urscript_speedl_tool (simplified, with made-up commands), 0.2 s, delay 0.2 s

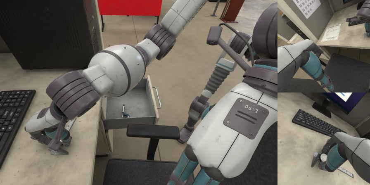R -249 454 213, 0 100 0, -98 0 18, 38, tips 21 29 154, 30 89 155, 6 85 155. L 115 280 93, 0 100 0, 63 0 77, 119, tips 21 13 152, 30 -130 154, 6 -130 154. Camera 782, 3 71 70, 100 -4 0

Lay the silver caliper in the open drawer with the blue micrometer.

right: speedl(in_tool([0.000, 0.000, 0.000, 0.00, 0.00, 0.00]), a=5)
right: rq_move(206)
right: set_thumb([0.001, 0.059, -0.008])
right: set_index([0.000, -0.011, -0.007])
right: set_middle([-0.001, -0.008, -0.005])
left: speedl(in_tool([0.000, 0.000, 0.000, 0.00, 0.00, 0.00]), a=5)
left: rq_move(0)
left: set_thumb([0.000, 0.000, 0.000])
left: set_index([0.000, 0.000, 0.000])
left: set_middle([0.000, 0.000, 0.000])
